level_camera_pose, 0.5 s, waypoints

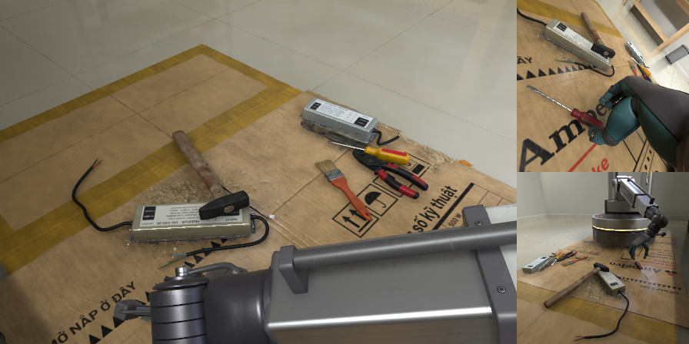R -56 580 303, 0 100 -2, 27 2 96, 50, tips 15 13 122, 21 78 123, 4 78 123, -12 80 119, -28 82 106. Camera 655, 0 68 73, 100 0 0
R486645326500600498527502596050t500500500i500500500m500500500r500500500l500500500

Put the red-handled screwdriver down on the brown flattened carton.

R486641326499600498528502596050l500499500
